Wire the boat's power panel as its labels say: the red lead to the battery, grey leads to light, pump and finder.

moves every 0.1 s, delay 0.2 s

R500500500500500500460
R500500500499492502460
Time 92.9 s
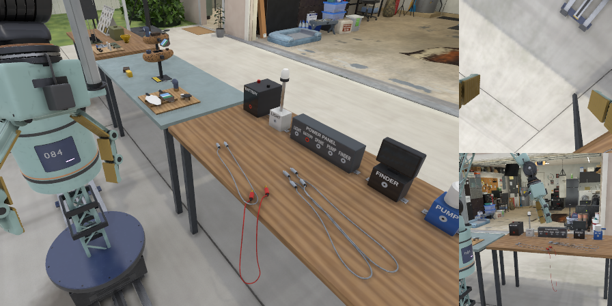C535 R428592341510595472546521586176e372423428

R500500500498479506460
R500500500497469509460
R500500500496463511460
R500500500496461512460
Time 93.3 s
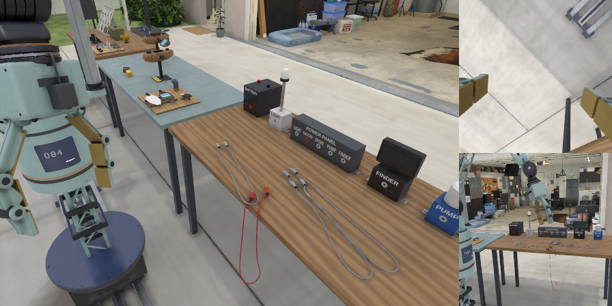C535 R428592341510595472528525593149e372423428

R500500500496460512460
R500500499496460512460
R500500500496460512460
R500500500496460512460
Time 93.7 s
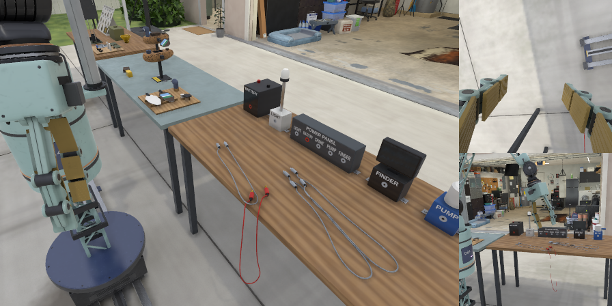C535 R428592341510595472469530590091e372423428

R500500500496461512460
R500500500496461511473
R500500500496460511500
R500500500495460512500
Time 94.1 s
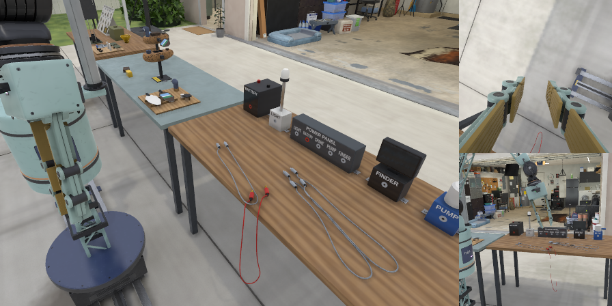C535 R428592341509595472421524556034e373423428

R500500500495460512500
R500500500496460512500
R501501501496463511500
R507505507497474508500
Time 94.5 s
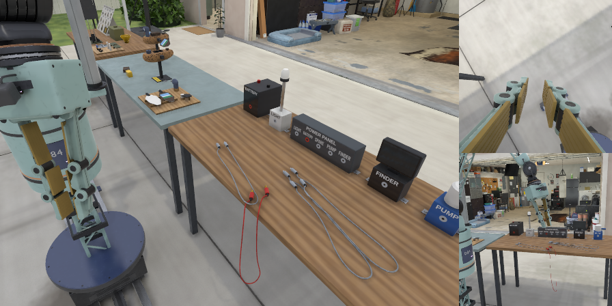C535 R428592341510595471401511501028e372423428

R515509516498483504500
R522514524498485503500
R527517529497483503500
R530519532497482502500
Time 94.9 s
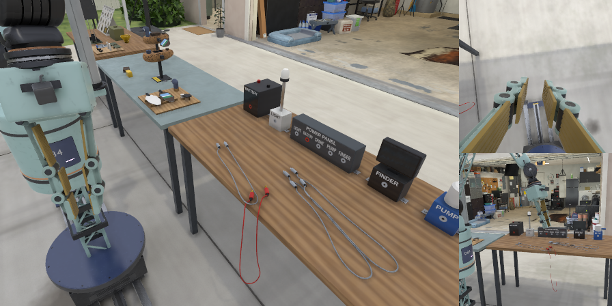C535 R432595345511595471406500466028e374424428

R530519531497481502500
R528519531498481501500
R529520532499481501500
R528520532499481500500
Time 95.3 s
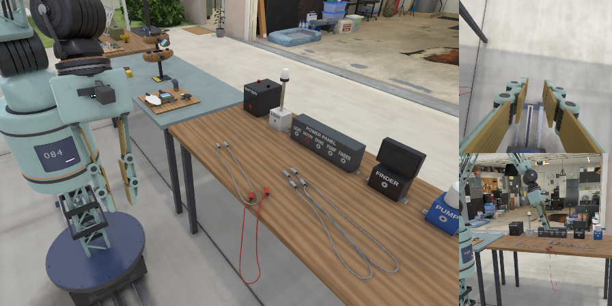C535 R444602358514594469418493443028e383426431

R529520531499480499500
R529521532500480499500
R528522532500481499500
R527523532500481499500
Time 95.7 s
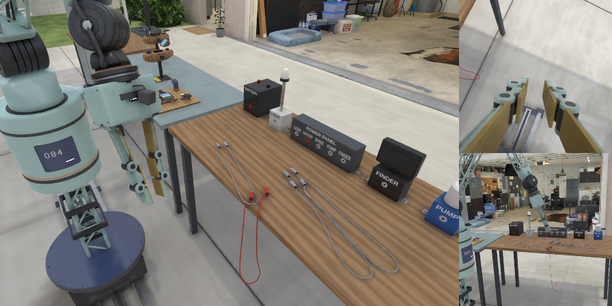C535 R456610370521594472437490423028e392429433

R527523532501480498500
R527523531501480497500
R527523530502481497500
R526523531502481497500
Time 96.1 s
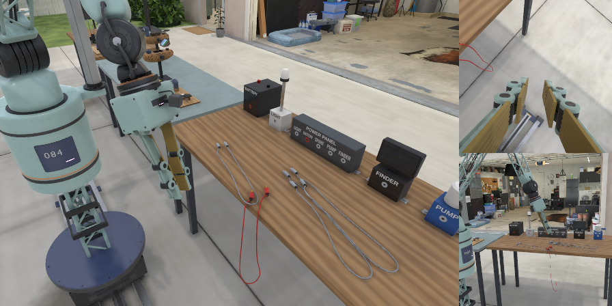C535 R468618383528593478461490408028e401433433

R526522530503480497500
R525522528503480496500
R525521527503480496500
R525521527504481496500
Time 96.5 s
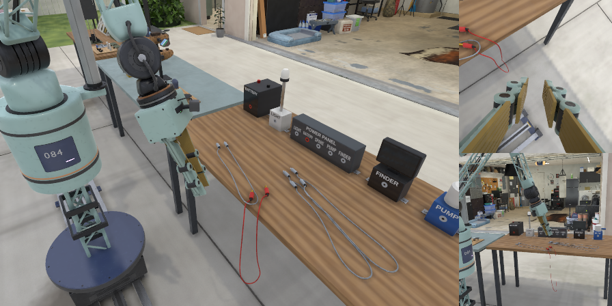C535 R479627395535593488487492401028e410439432

R524520526504481496500
R523521524505481495500
R524520523505481495500
R523519522505481495500
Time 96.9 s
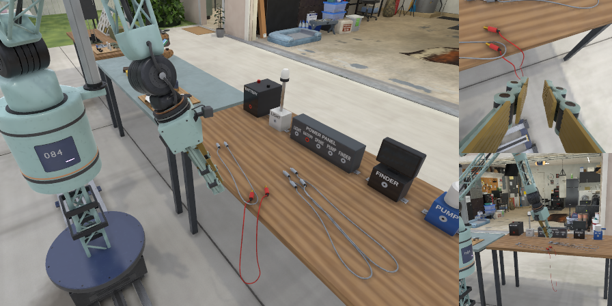C535 R490636406540592502514496401028e419447429

R522519522504481496500
R520519520505481496500
R520518519505482495500
R519518518505482495500
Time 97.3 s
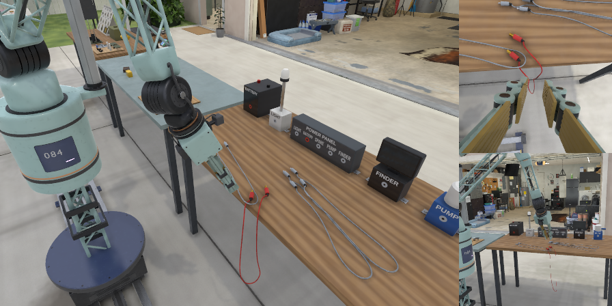C535 R499644416541589518541499409028e427457424

R518518518504481495500
R517518516504481496500
R516517515504482496500
R515516514504482496500
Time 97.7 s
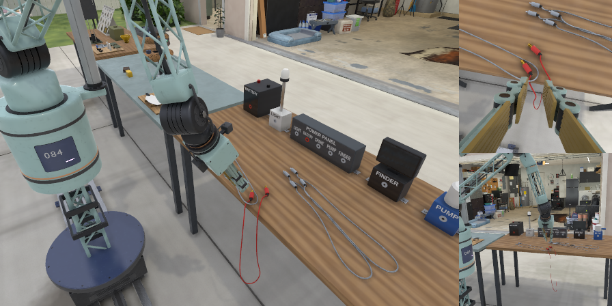C535 R506652424538586534564502423028e436468420

R514516513503481496500
R512516511503481497500
R510515510503483497500
R506509506502490498500
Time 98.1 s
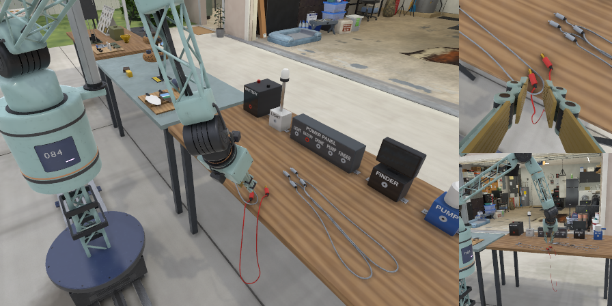C535 R512659430531583547583502444028e443480417

hold
hold
hold
R504507504500493499500
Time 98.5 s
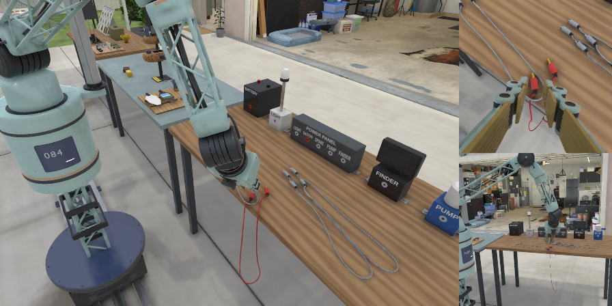C535 R514662432525581553589502455028e448488415

R507512508500485499500
R508514508501484499500
R505509506501488499500
R502505502500493499500
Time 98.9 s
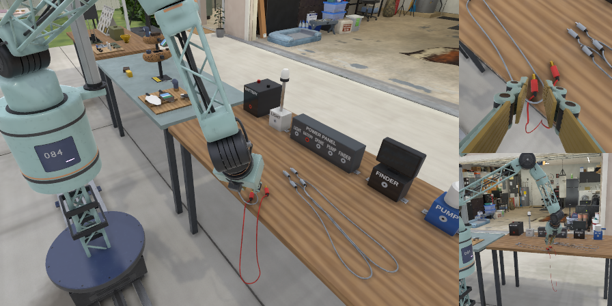C535 R517665434519581556594501467028e450491416

R502503502500496500500
R500501501500498500500
hold
hold
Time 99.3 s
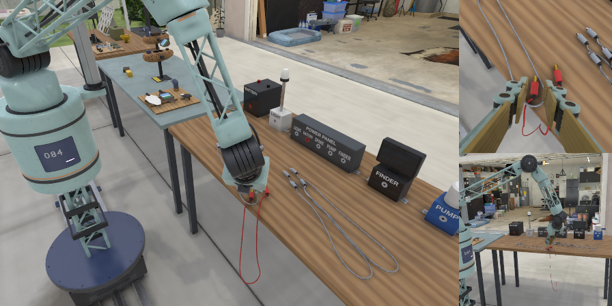C535 R517667436514580558597501476028e454497416

hold
R502513503500498500493
R503525505500496499500
R503529507
R501521506500499500500
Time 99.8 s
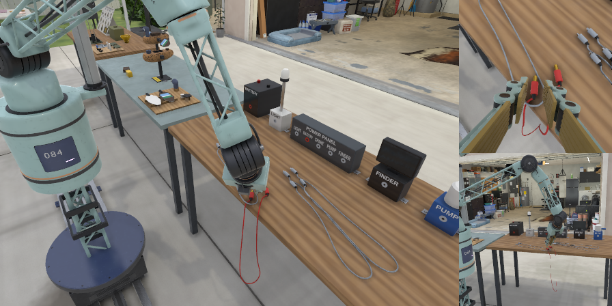C535 R517668436513581558597500477028e455498416

R501513504
R501509502
R500504501
R500502500499500500479
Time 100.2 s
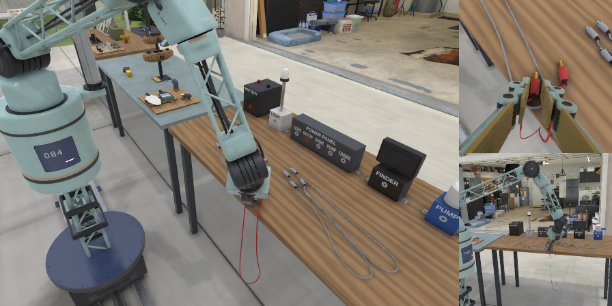C535 R518678438511580559598500481021e459507416

R500502501500500500500
hold
hold
hold
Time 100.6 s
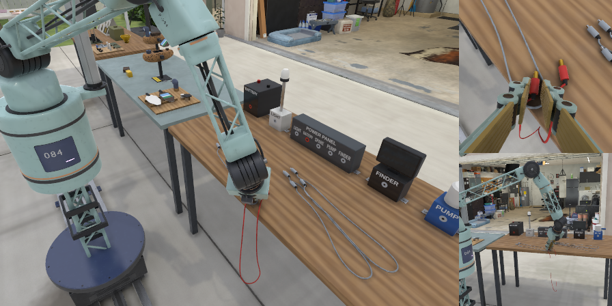C535 R519678438512581558598500481021e459507416

hold
hold
hold
hold
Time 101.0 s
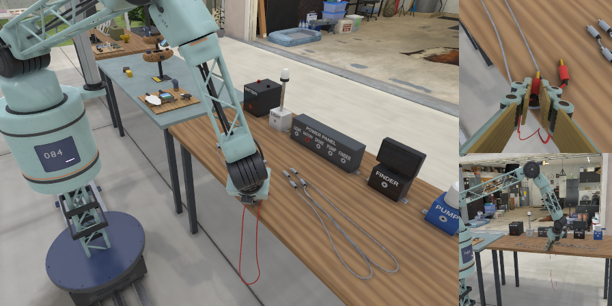C535 R519679438512580558598500481014e459507416

hold
hold
hold
R502490503500504500500
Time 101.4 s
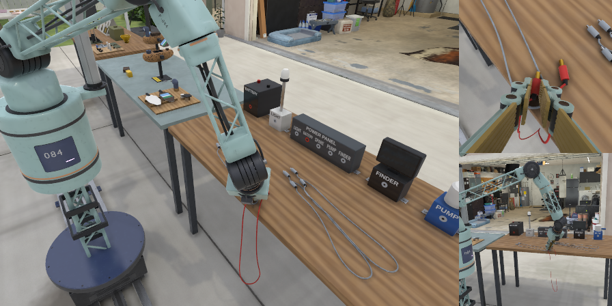C535 R519679438512580558598500481014e459507416

R505480508500509500500
R512472520499512500500
R520474532499514500500
R525479540500513501500
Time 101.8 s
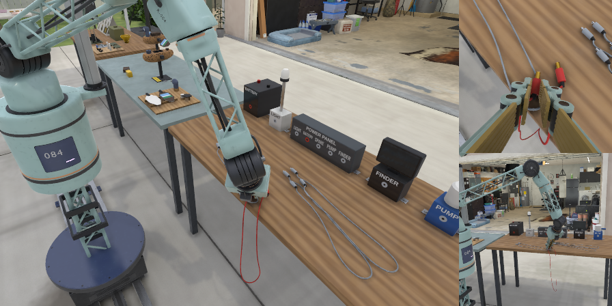C535 R520675440515580558597500475014e458503417

R527484542501512500500
R528490543501510499500
R528493544501510499500
R529495544501510499500
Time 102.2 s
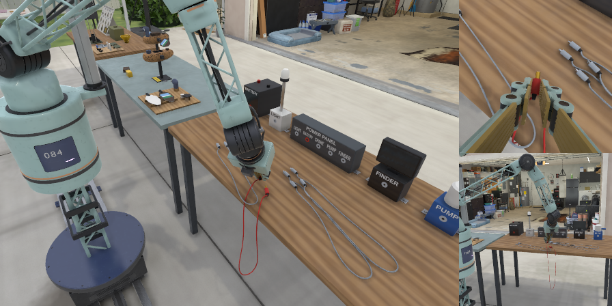C535 R529666454525581553590500457014e459492431

R530497543501510499500
R530499543500509499500
R530501543500509499500
R530502543500510499500
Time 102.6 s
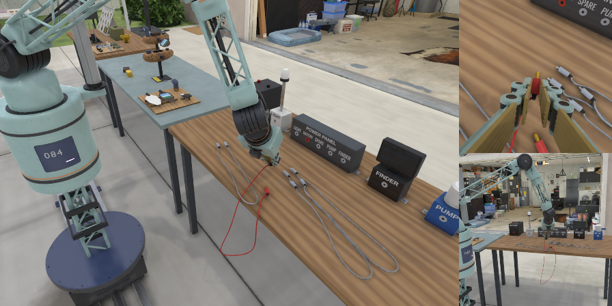C535 R541664472532581550584501445014e463490446

R531503543500510498500
R532503543500510498500
R532505542500510498500
R533507541500511499500
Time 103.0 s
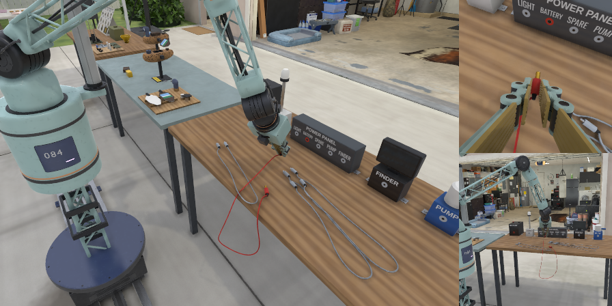C535 R554664490538581545576501435014e468491462

R534508538500512499500
R530507531500511499500
R524506523500510498500
R515505513500507498500
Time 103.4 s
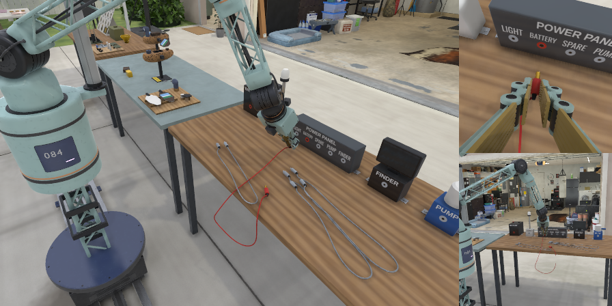C535 R567667507544581539565501424014e472496478

R510503507500504498500
R505501502
R502500500
hold
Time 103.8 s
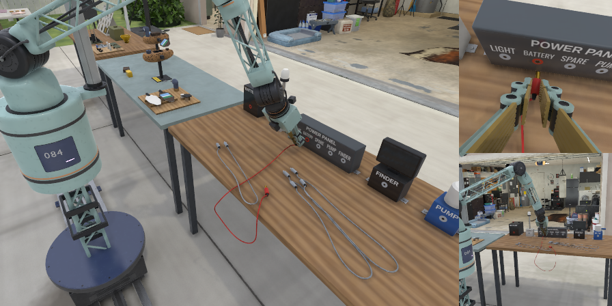C535 R574669514549581534557500418014e474499486

hold
R500500500500501500500
hold
hold
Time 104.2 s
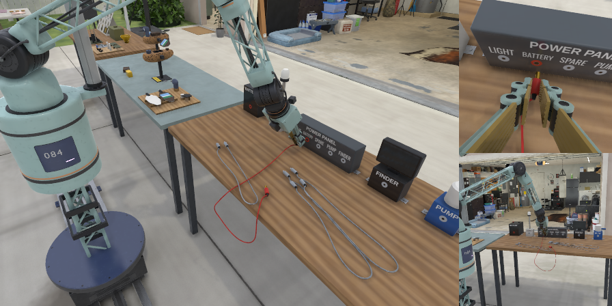C535 R575669514549580534557500418014e474499486

R501500501
R505500505500498500500
R509501509
R509501509501498500500
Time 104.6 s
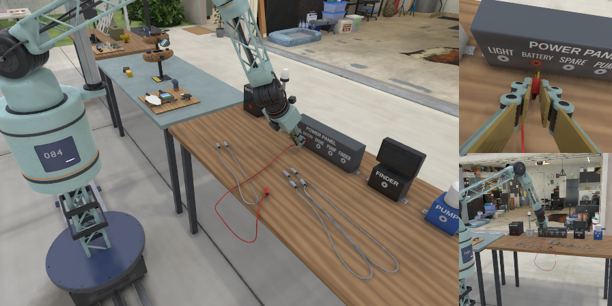C535 R575669514549580533556500417014e474499487

R508500507
R506499504
R506500504
R508500505500500499500
